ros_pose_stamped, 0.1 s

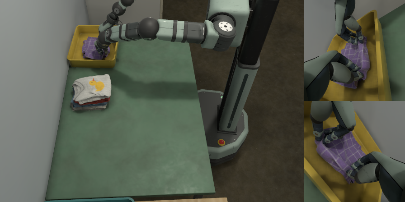R 656 -37 818, -7 0 -100, 97 24 -7, 0, tips 18 37 103, 17 50 106, 3 44 105, -11 41 102. L 643 64 815, -6 -8 -100, -72 70 -1, 0, tips 14 -30 105, 16 -42 105, 3 -40 106, -11 -38 102. Base. Camera 203 1219 1920, 10 -61 -79, -99 -15 -1
right_pose: {position: {x: 0.6564, y: -0.0371, z: 0.8178}, orientation: {x: -0.616, y: -0.787, z: 0.023, w: 0.026}}
right_gripper: {position: 0.0000}
right_thumb: {thumb_x: 0.0177, thumb_y: 0.0371, thumb_z: 0.1029}
right_index: {index_x: 0.0167, index_y: 0.0498, index_z: 0.1058}
right_middle: {middle_x: 0.0030, middle_y: 0.0442, middle_z: 0.1046}
right_ring: {ring_x: -0.0106, ring_y: 0.0409, ring_z: 0.1024}
left_pose: {position: {x: 0.6430, y: 0.0637, z: 0.8154}, orientation: {x: 0.388, y: -0.920, z: 0.022, w: 0.044}}
left_gripper: {position: 0.0000}
left_thumb: {thumb_x: 0.0137, thumb_y: -0.0298, thumb_z: 0.1053}
left_index: {index_x: 0.0162, index_y: -0.0423, index_z: 0.1055}
left_middle: {middle_x: 0.0031, middle_y: -0.0404, middle_z: 0.1057}
left_ring: {ring_x: -0.0108, ring_y: -0.0380, ring_z: 0.1022}
base: {forward: 0.0000, left: 0.0000, turn_left: 0.000}

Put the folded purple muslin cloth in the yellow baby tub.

right_pose: {position: {x: 0.6559, y: -0.0378, z: 0.8144}, orientation: {x: -0.615, y: -0.787, z: 0.030, w: 0.033}}
right_thumb: {thumb_x: 0.0149, thumb_y: 0.0487, thumb_z: 0.0977}
right_index: {index_x: 0.0166, index_y: 0.0373, index_z: 0.1010}
right_middle: {middle_x: 0.0038, middle_y: 0.0400, middle_z: 0.1026}
right_ring: {ring_x: -0.0106, ring_y: 0.0408, ring_z: 0.1024}
left_pose: {position: {x: 0.6422, y: 0.0626, z: 0.8121}, orientation: {x: 0.388, y: -0.920, z: 0.020, w: 0.054}}
left_thumb: {thumb_x: 0.0151, thumb_y: -0.0510, thumb_z: 0.0972}
left_index: {index_x: 0.0166, index_y: -0.0295, index_z: 0.0995}
left_middle: {middle_x: 0.0041, middle_y: -0.0336, middle_z: 0.1017}
left_ring: {ring_x: -0.0108, ring_y: -0.0378, ring_z: 0.1021}
base: {forward: -0.0001, left: 0.0001, turn_left: 0.000}
